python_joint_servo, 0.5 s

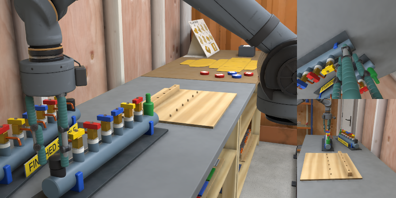R joints -36 27 42 78 -20 71 160, 618 167 102, 0 0 -100, -17 98 -1, 41. Torso joints 731. Base. Camera 178 685 397, 39 -88 -27, -92 -40 -2
arm.servo_j([-0.637, 0.464, 0.724, 1.355, -0.351, 1.246, 2.798])
arm.gripper.move(0.041)
torso.move(0.731)
base.move(0.000, 0.000, 0.000)

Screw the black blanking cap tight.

arm.servo_j([-0.515, 0.305, 0.700, 1.401, -0.336, 1.225, 1.969])
